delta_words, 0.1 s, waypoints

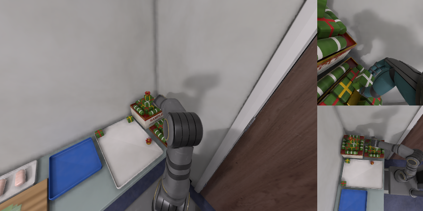R 82 514 555, 0 100 0, 77 0 64, 37, tips 12 14 104, 18 63 105, 3 64 105. Base. Camera 620, 0 59 80, 100 0 0

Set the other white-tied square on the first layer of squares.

R right 2 down 26 near 2 close 15t501517497i499490498m500493498 B501500500
